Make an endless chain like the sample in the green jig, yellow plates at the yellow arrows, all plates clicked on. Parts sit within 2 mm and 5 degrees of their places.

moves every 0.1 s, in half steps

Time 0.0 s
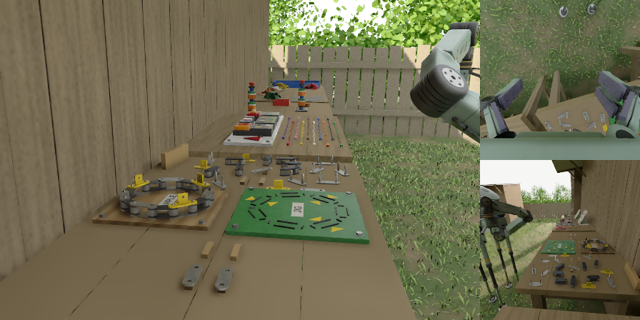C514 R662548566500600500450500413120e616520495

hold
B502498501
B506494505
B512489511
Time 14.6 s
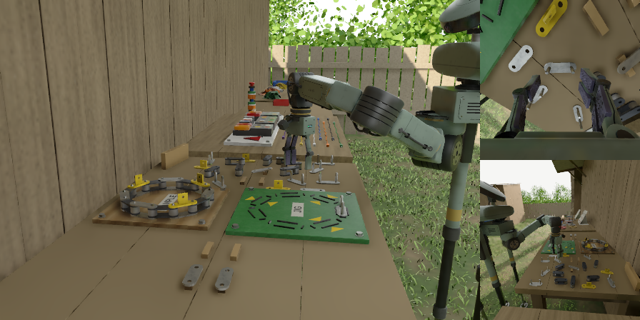C514 R549584576500600499441500581069e581532492

R500510498
R500506498
hold
hold
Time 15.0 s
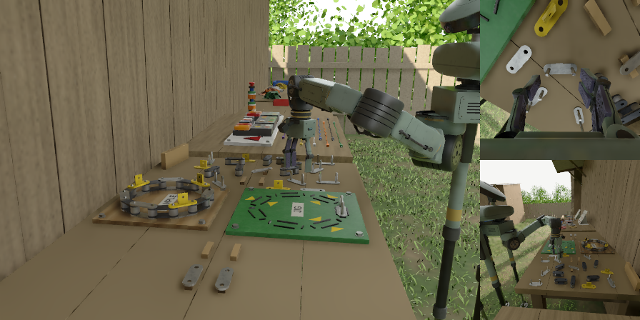C514 R549585576500600500441500581070e581532492

hold
R500512500500504500500
R500526500500508500500
R500534502
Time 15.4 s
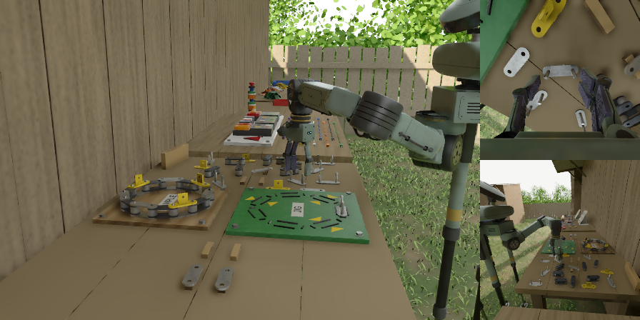C514 R549589576500600500444500583069e580534491

R500530502
R500522500
R500510500
hold
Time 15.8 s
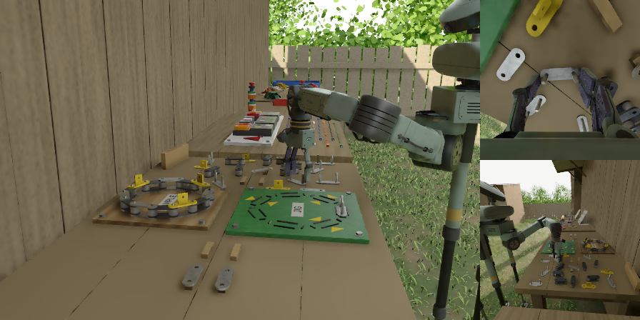C514 R549593576500600500444500583070e579536491

hold
R500500500500500500480
hold
hold
hold
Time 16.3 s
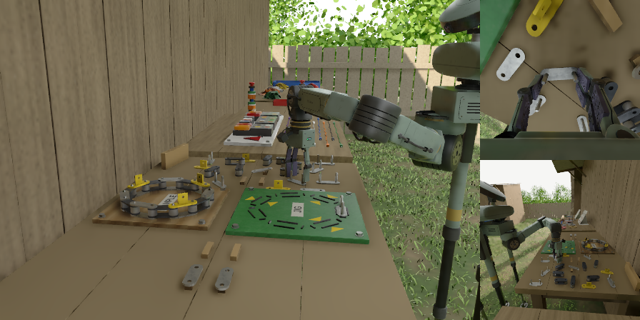C514 R549593576500600500444500583058e579536491

hold
hold
hold
hold
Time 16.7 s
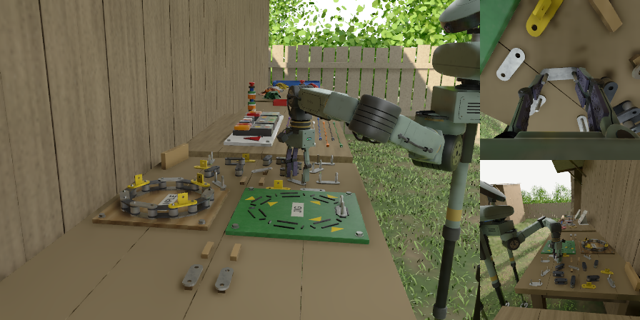C514 R549593576500600500444500583057e579536491

hold
hold
R500478498500498500500
R499456492500496500500
R493438467500490500500
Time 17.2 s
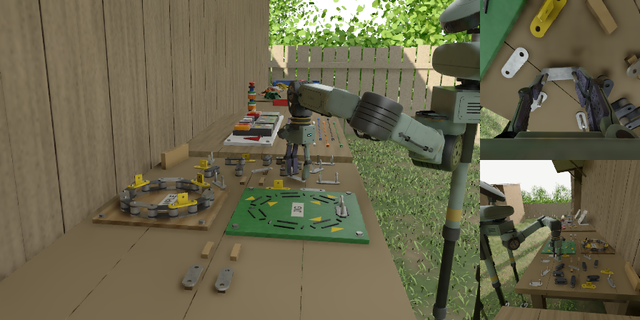C514 R549588575499600500443500582057e581533491

R488434439500486500500
R481454410500484500500e551500451
R477478389500482500500e558516441
R475496385500482498500
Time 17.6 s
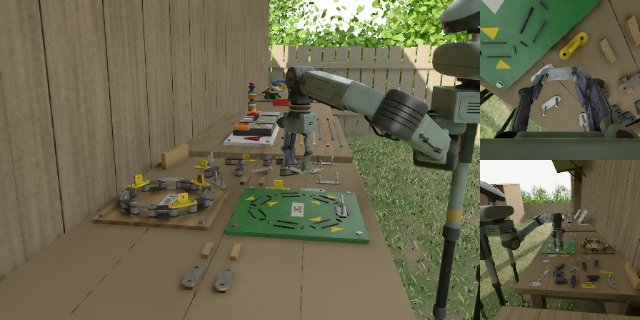C514 R545578557499600501433499574057e592533481

R475500383498482500500
R475500383498482500500
R475500383498482500500
R475500383498484500500
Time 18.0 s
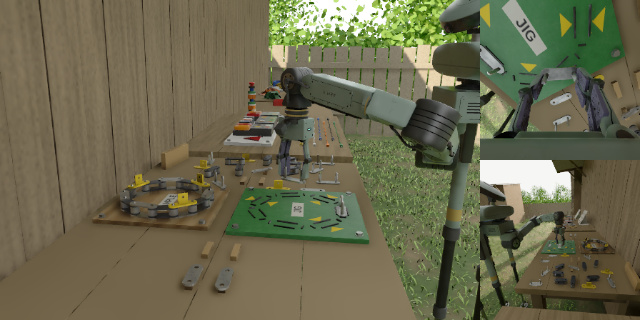C514 R540578531500600501424500564057e605536471

R477500383498484500500e541518474
R476500381498482500500
R475500383500482502500
R474502381500482502500
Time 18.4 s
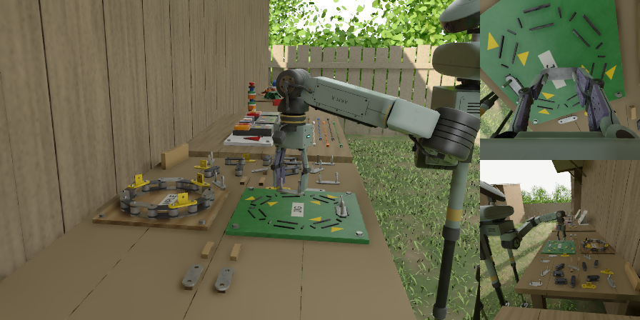C514 R534578506500600501416500554057e613540466

R475504385498482500500
R481514406498484500500
R486526436498490502500e512488499
R491528467498494502500e512486501
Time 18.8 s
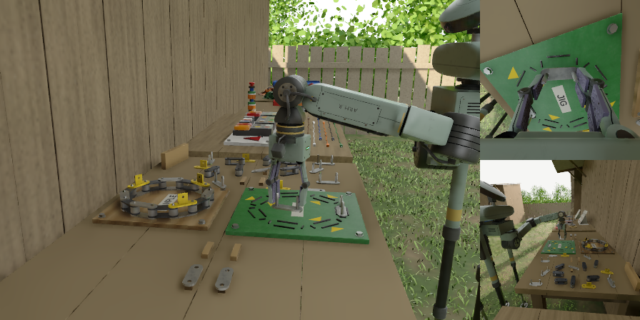C514 R530582485500600501410500544057e616541465

R497522490
R500516502
R500510502
R500506500
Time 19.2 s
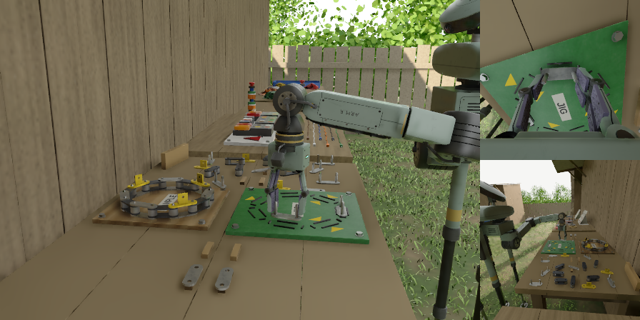C514 R530585484500600500410500543057e617541465

hold
hold
hold
R500506500
R500514500
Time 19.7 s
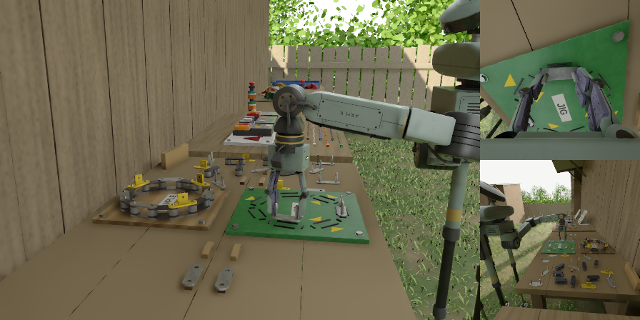C514 R530586484500600500410500543057e617541465

R500518500
R500516500
R500512500
R500508500
